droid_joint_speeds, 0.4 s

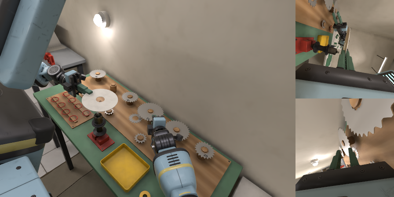R joints 99 54 -90 105 -116 12 -77, 601 -135 83, 60 71 -38, -24 -29 -93, 24. L joints 62 63 -46 128 136 -27 25, 422 105 189, 20 -98 -5, 2 -5 100, 1. Torso joints 415. Base. Camera 139 -455 652, 61 49 -62, 69 -72 10

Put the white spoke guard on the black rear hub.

[0.00, 0.00, 0.00, 0.00, 0.00, 0.00, 0.00, 0.78, -0.07, -0.19, -0.08, 0.12, -0.09, 0.01, -0.08, 1.00, 0.000, 0.000, 0.000, 0.000]
